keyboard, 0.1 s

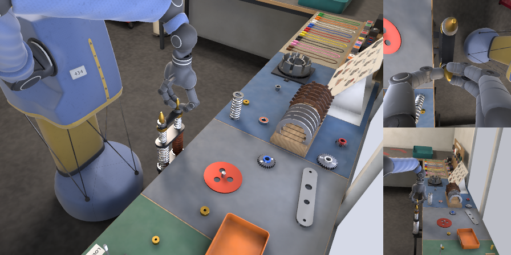R -27 624 781, -7 100 5, -82 -8 56, 5, tips 0 -17 159, 15 8 158, -15 14 160. Base. Camera 782, 2 68 73, 100 -3 0

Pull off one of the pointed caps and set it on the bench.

> r2 x5
